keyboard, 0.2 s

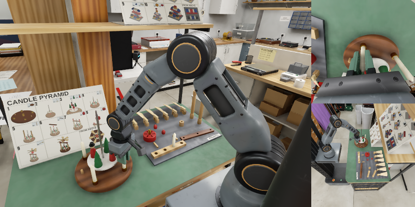R -118 529 527, -1 100 0, -46 0 -89, 15. Base. Camera 622, 1 47 88, 100 -2 0

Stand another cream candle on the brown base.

> z12
